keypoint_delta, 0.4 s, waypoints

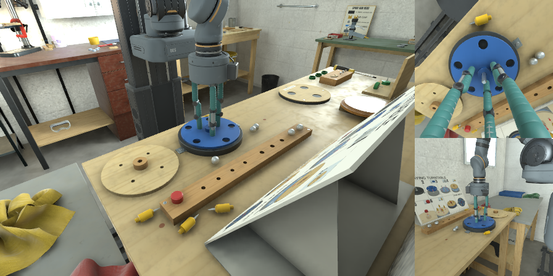R -1 313 555, -1 100 0, 74 0 68, 47. Base. Camera 1213, -1 54 84, 100 3 0

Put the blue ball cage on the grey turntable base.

R500490499498500497503500504
